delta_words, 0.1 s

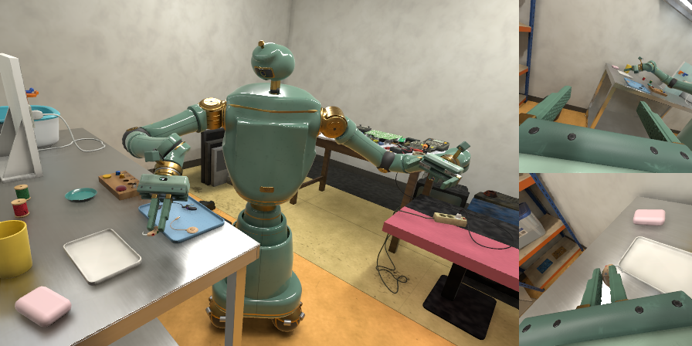R -206 372 577, 2 60 -80, -100 0 -2, 13. L 533 304 841, -81 7 -58, -59 -18 79, 110. Camera 445, 3 37 93, 100 -7 0

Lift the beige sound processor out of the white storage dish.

R right 23 up 1 away 4 cw 7 tipright 1 close 7 L right 0
